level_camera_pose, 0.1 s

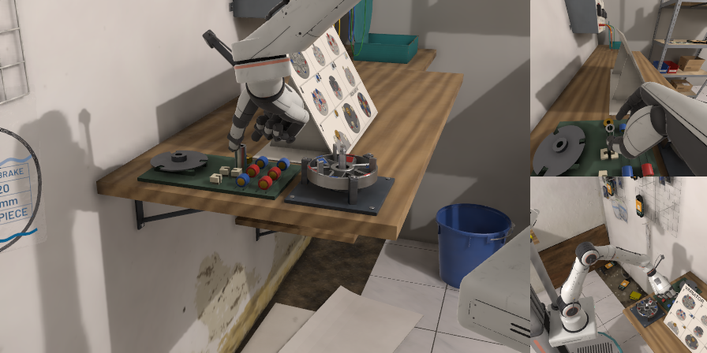R -40 393 1194, -40 83 38, 64 -3 77, 25, tips 21 34 177, 21 99 178, 9 62 105, -14 57 93, -30 56 84. Base. Camera 473, 0 37 93, 100 1 0
R490598549460583538564497577025t500500500i500500500m500500500r500500500l500500500 B500500500

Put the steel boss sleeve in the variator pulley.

R488601550459583538564497577018t500505500i500495500m500500499l500500499
